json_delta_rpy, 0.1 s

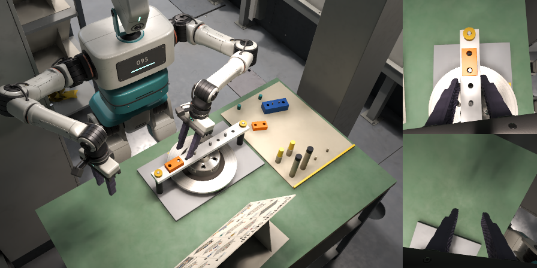R 484 -331 214, 0 0 -100, -96 -28 0, 45. L 486 -30 185, 5 -34 -94, -99 -16 0, 42. Base. Camera 1218 -507 1414, -49 37 -79, 56 83 3

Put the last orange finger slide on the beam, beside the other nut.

{"left": {"position": {"x": -2.3, "y": 23.8, "z": 0.6}, "rotation": {"roll": -0.1, "pitch": -0.1, "yaw": 2.7}}}
